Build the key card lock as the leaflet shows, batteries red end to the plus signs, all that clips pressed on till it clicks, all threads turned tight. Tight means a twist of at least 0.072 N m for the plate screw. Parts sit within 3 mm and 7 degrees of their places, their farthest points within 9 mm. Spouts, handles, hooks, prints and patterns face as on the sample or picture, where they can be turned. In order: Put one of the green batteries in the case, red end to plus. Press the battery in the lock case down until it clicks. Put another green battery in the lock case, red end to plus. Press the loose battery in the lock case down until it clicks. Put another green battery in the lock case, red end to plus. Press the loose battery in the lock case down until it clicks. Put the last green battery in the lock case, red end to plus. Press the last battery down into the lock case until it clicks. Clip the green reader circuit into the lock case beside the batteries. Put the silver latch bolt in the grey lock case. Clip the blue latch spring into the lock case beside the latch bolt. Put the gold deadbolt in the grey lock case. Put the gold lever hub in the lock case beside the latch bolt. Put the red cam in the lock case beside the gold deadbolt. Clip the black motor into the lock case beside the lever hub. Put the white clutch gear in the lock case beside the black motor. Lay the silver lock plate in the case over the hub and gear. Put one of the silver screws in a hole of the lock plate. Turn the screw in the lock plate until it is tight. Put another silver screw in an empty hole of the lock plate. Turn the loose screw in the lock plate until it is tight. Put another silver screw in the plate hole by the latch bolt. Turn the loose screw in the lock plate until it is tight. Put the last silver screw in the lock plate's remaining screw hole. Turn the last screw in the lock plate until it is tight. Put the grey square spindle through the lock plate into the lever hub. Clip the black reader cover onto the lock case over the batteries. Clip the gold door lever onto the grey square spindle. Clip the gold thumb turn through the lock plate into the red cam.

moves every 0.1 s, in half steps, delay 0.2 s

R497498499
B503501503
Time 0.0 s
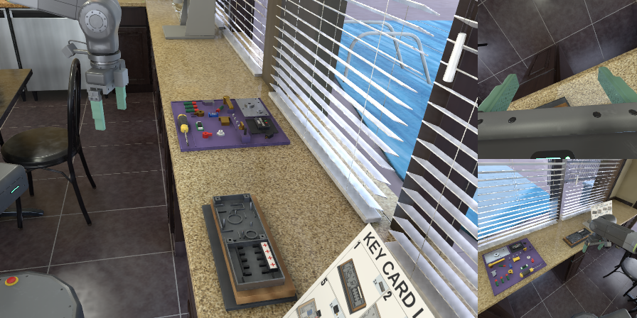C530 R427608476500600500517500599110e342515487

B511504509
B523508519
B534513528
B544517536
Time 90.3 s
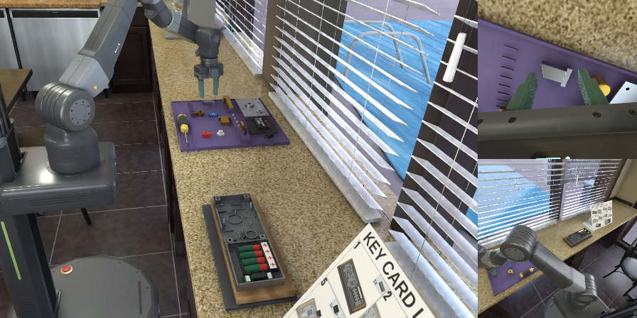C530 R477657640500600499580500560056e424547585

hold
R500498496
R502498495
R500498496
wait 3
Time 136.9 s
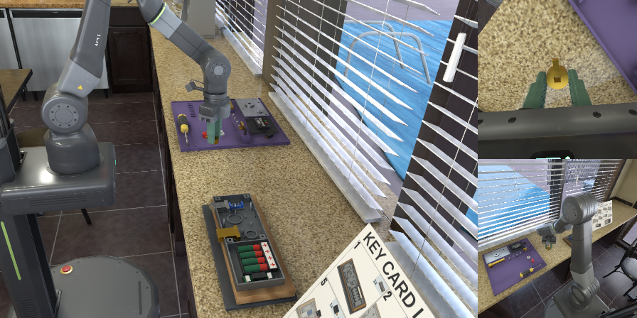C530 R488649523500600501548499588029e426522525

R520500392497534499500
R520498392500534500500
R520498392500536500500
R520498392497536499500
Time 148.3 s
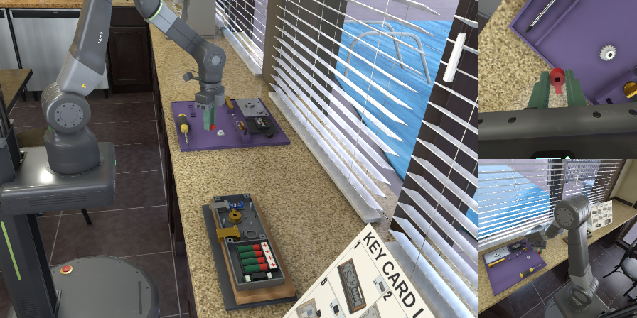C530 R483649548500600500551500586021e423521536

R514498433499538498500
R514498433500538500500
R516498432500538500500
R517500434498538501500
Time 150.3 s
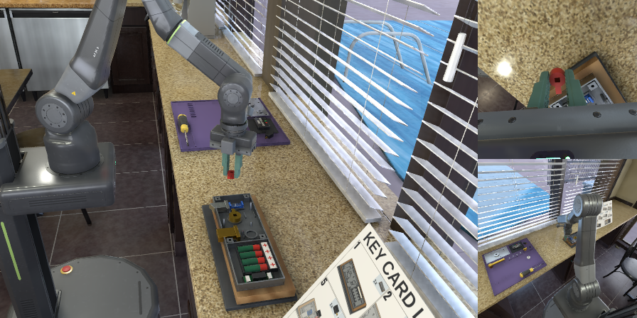C530 R502649477500600500591500458021e439529505

R514498436499538498500
R514498436499538498500
R514498436500538500500
R514500436498538501500
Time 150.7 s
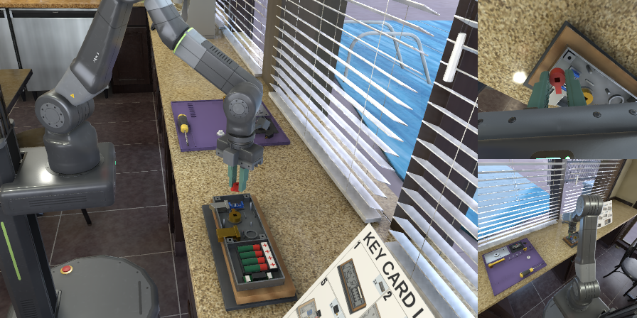C530 R505649465500600500577500436021e442531500

R515498435498538501500
R514498436499538498500
R514500436499538498500
R513502439500538500500
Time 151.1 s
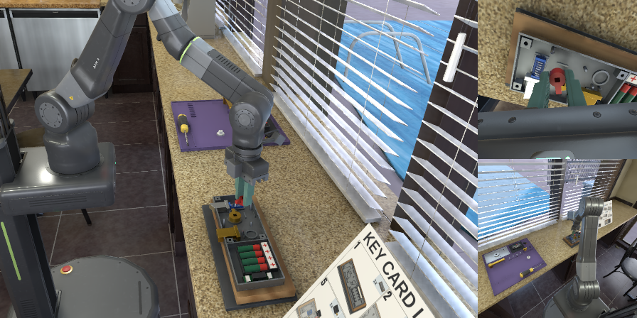C530 R509649449500600500553500415021e447537490

R513506443500536500500
R510508451497530499500
R506514469497520499500
R501514488500510500500
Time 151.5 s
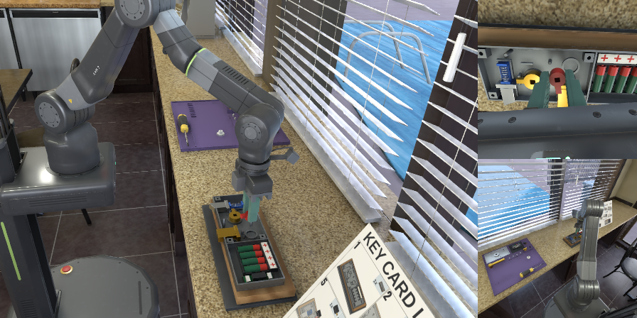C530 R513650436500600500527501404021e451543483

R499510498
hold
hold
hold
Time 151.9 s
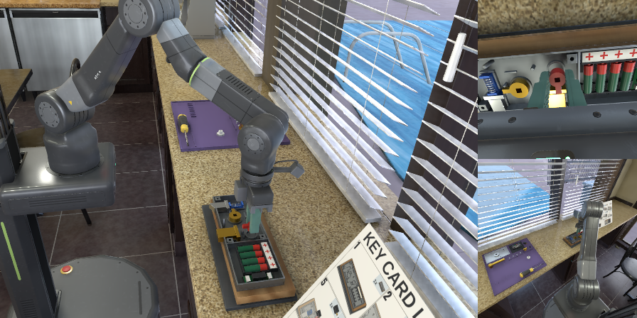C530 R513653433500600500521500402021e452545482

hold
R497498504
R497498506
hold
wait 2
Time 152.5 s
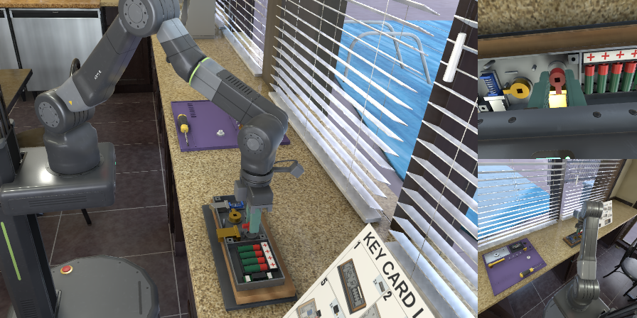C530 R513653433500600500521500402021e452545482

R498502501
R498508501
R498514501
R496516502
R496516502
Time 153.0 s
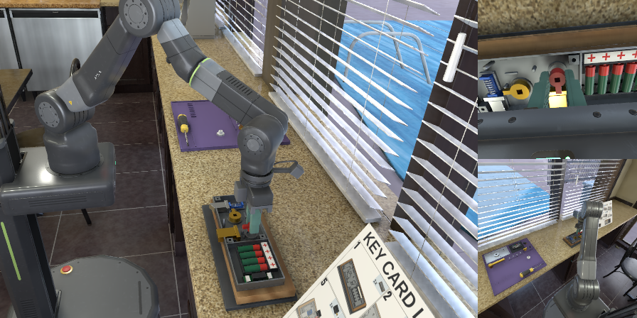C530 R513654433500600500521500402021e453545482

R496514502
R498508501
hold
hold
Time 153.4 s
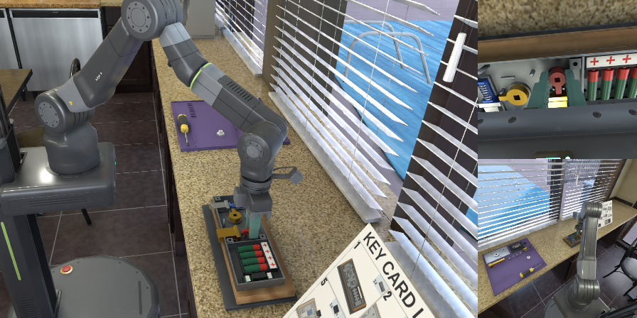C530 R513658433500600500521500402021e454547481

hold
R496498502499502498510
R496498502499502498506
R498498501500500500500
hold
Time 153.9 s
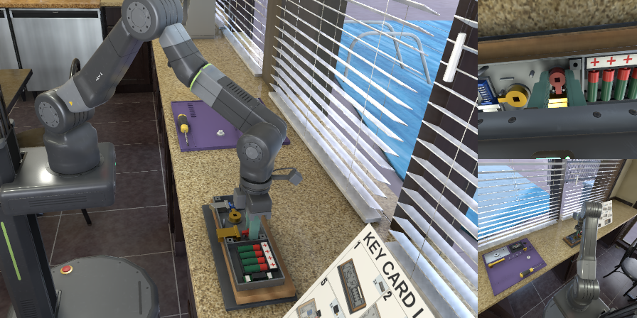C530 R513658433500600500520500402022e454546481

hold
R496498502
hold
hold
hold
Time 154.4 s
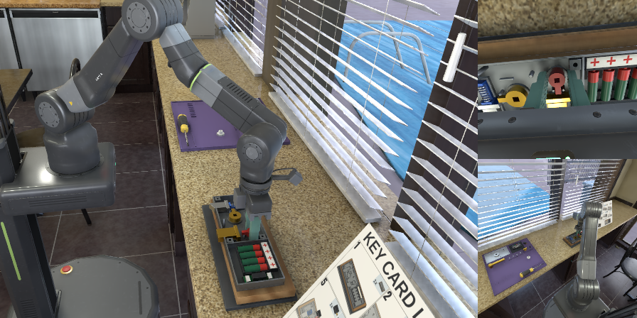C530 R513658433500600500520500402027e454547481

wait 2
R499476503
R499460503
R496468502
R496488502
hold
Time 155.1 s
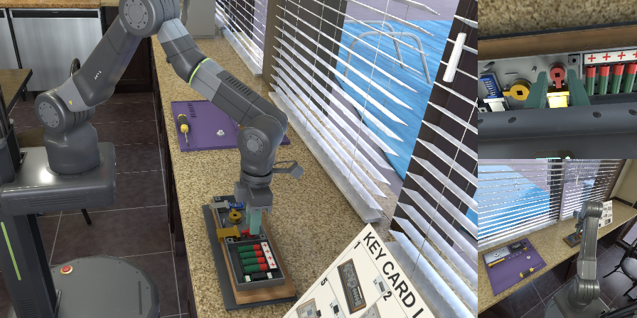C530 R513653433500600500520500402027e452544482

R498498501
R497498504500498500512
R500492518500492500500
R504486537500484500500
R506486558500474500500
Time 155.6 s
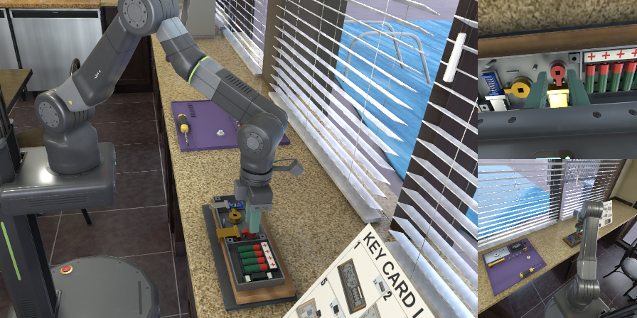C530 R513653434500600500521500402027e452544482

R507492573500466500500
R509496581500464500500
R510496583500464500500
R512498582500462500500
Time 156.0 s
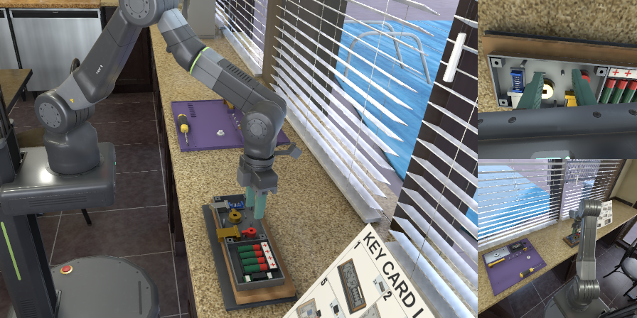C530 R515650449500600500544500410039e451540491

R509498581500462500500
R509498581502464499500
R509498581502464499500
R509498581500462500500
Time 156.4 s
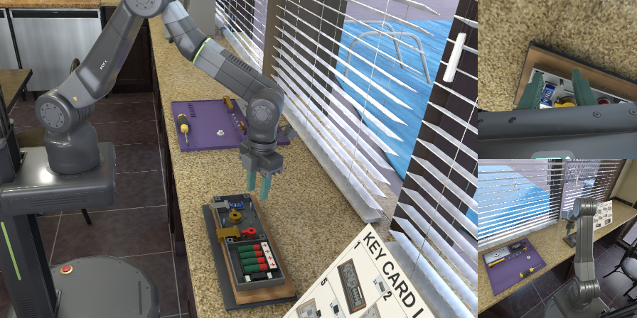C530 R518650464500600500565500424039e451538498

R509498581500462500500
R510498583500464500500
R509498581502464499500
R509498581502462499500
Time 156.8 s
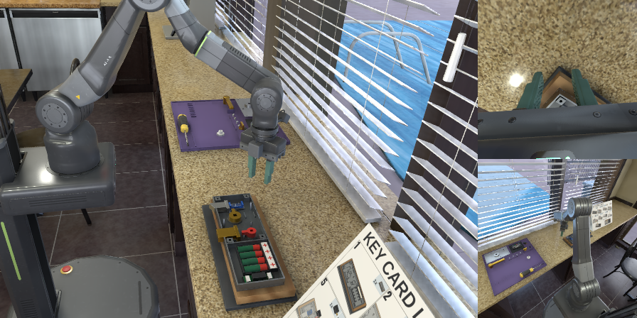C530 R520650482500600500583500445039e450536507

R511498580500462500500
R512498582500464500500
R509498581500464500500
R509498581502462499500
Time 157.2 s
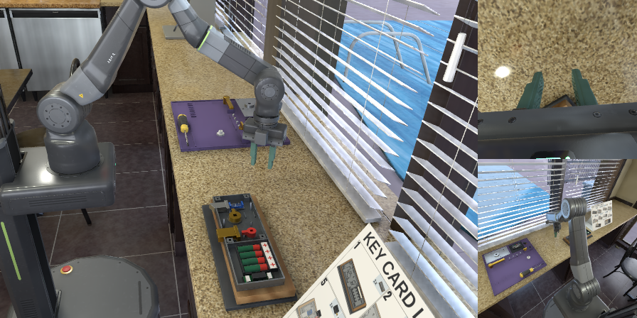C530 R523650502500600500596500473039e451536517

R509500581502462499500
R509500581500464500500
R511498580500464500500
R511498580500464500500
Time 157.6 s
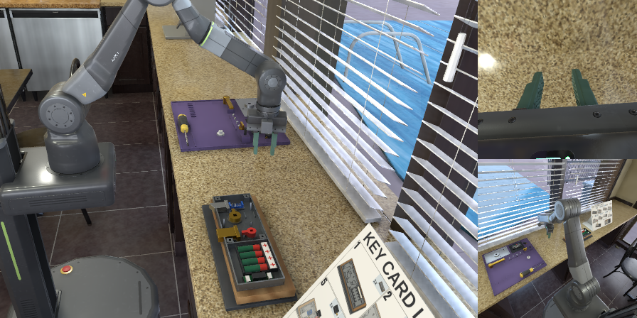C530 R525650519500600500600500501039e451537526

R508498579500462500500
R509498581502462499500
R511498580502464499500
R510500578500464500500
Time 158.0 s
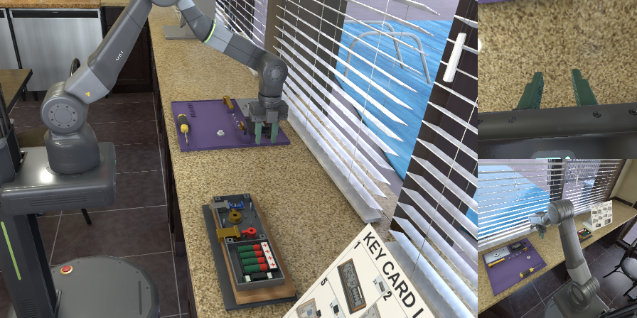C530 R528650537500600500596500529039e452539534

R510500578500464500500
R511498580502462499500
R510500578502462499500
R509504577500464500500
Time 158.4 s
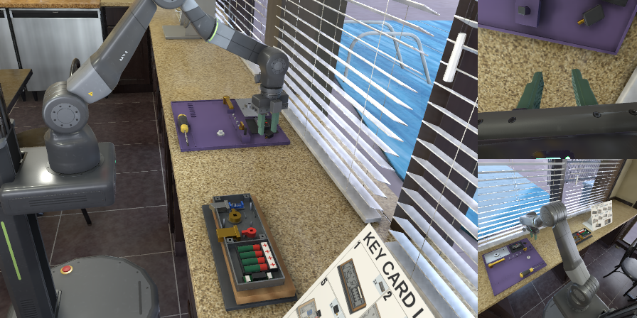C530 R530650554500600500584500554039e453542543

R509508572500468500500
R507516560500472500500
R505520543502476499500
R503520523502484499500
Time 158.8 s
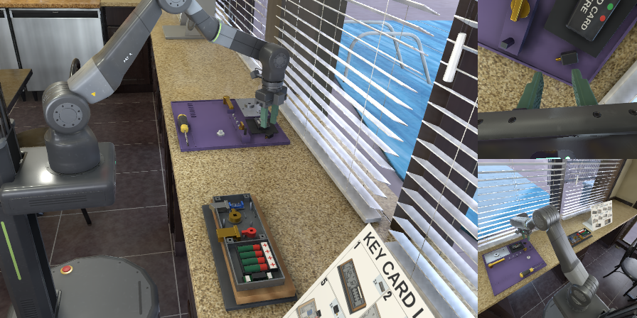C530 R532653570500600499568500573039e455547551

R499518507500492500500
R497512499
hold
hold
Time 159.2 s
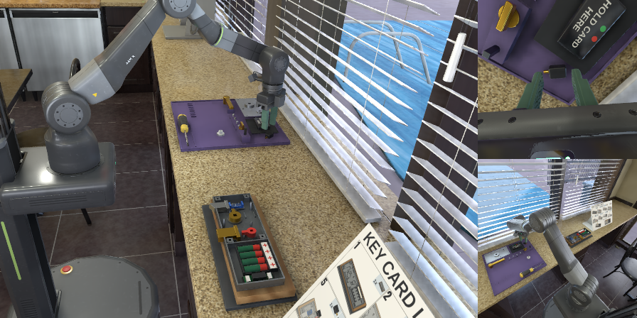C530 R533657573500600500562500579039e456550553

hold
hold
hold
R500498496
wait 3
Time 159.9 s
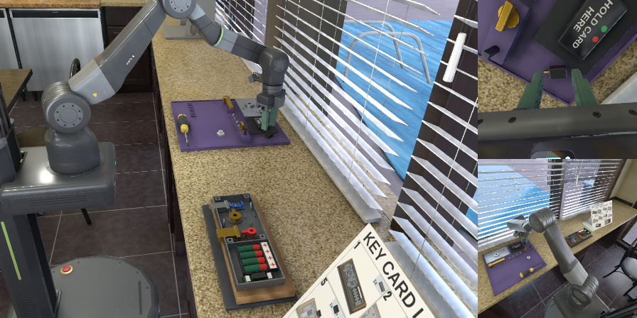C530 R533657573500600500562500578039e456550553

R499508498500502500500
R500520500
R500526500502502499500
R497524499
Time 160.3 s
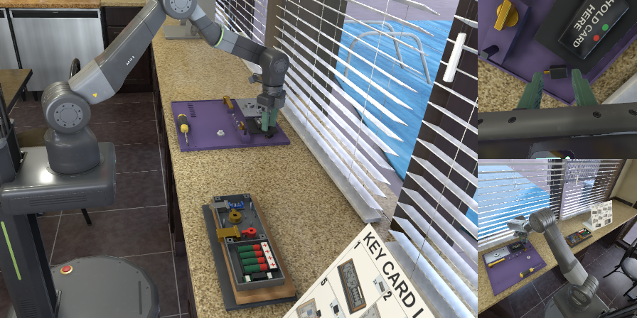C530 R533659573500600500563500578039e457551553

R496518497
R499514498500500500500
hold
hold
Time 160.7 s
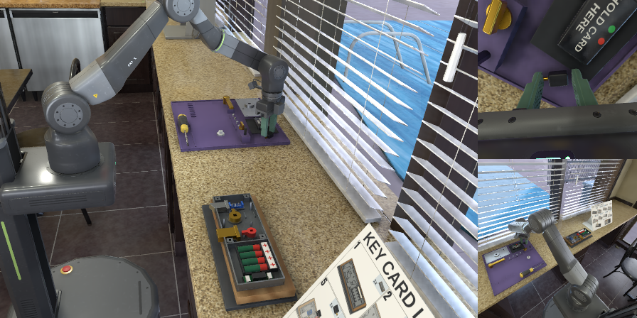C530 R533663573500600500563500577039e458552554

hold
hold
R498498501500500500462
hold
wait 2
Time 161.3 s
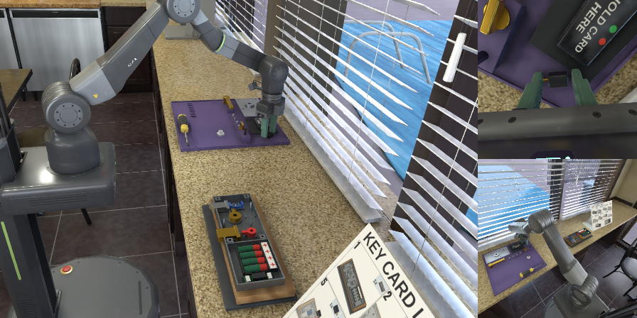C530 R533664573500600500563500577039e459553554

hold
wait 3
R499482498
R498464496
R497450490500496500500
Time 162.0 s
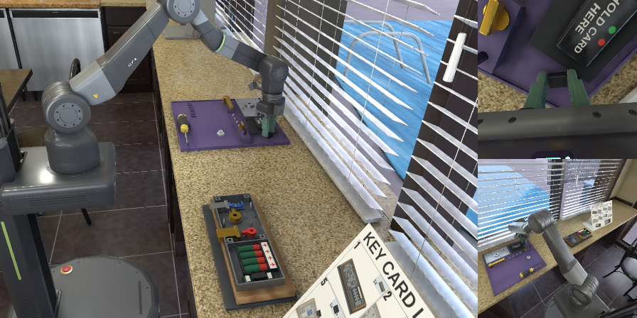C530 R533663573500600500563500577027e458552554

R496446480500490500500
R490448451500484500500
R484454423500482500500
R480470402500480500500
